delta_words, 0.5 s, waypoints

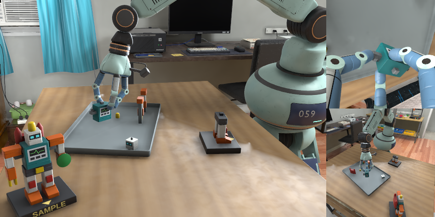R -158 330 928, -20 96 -18, -67 -27 -69, 29, tips 0 -21 146, 20 11 146, -21 12 146. Base. Camera 423, 0 35 94, 100 -1 0

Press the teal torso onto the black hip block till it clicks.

R right 198 up 49 near 34 tipaway 1 ccw 34 tipright 1 close 14t500512495i485492493m515492493 B500500500
